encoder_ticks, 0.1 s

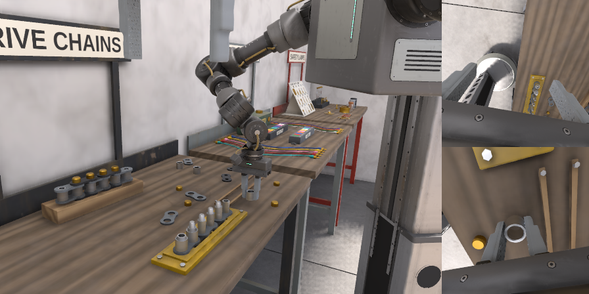R joints 62 30 -121 123 -64 -45 123, 258 -217 31, 0 0 -100, 83 -55 0, 27. L joints 140 44 -136 109 -71 30 -164, 481 380 448, -1 0 -100, 77 -64 0, 110. Torso joints 932. Base. Camera 470 760 440, -11 -96 -25, -99 11 3
2748,2388,675,3452,1325,1538,3449,27,3638,2543,497,3285,1235,2386,178,110,932,0,0,2048

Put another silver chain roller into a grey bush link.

2796,2380,696,3445,1303,1600,3458,0,3637,2543,496,3284,1235,2386,177,110,932,0,0,2048
